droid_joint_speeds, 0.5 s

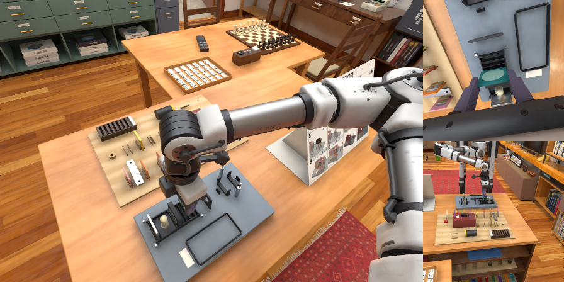R joints 56 98 -96 133 -89 80 -23, 590 57 107, 1 0 -100, -99 -15 -1, 51. Torso joints 666. Base. Camera 374 137 578, 56 -36 -75, -45 -89 9

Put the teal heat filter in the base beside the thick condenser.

[-0.01, -0.02, -0.06, 0.00, -0.06, -0.03, 0.01, 0.62, 0.000, 0.000, 0.000, 0.000]
